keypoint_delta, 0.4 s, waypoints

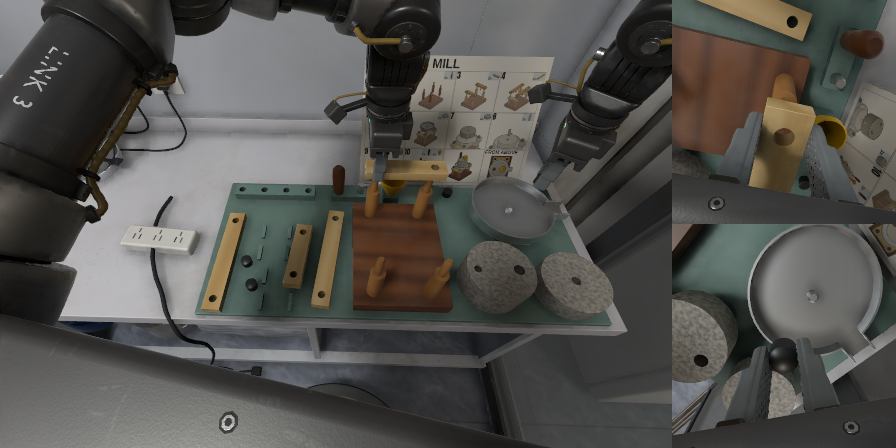R 385 417 397, -1 100 0, 53 0 85, 22. L 80 423 430, 0 100 0, 3 0 100, 35. Base. Head 12 55. Camera 1379, 0 82 57, 100 0 0

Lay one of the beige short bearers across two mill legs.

R500500500512500518489500481 L500512500499499464502499535 B500500500
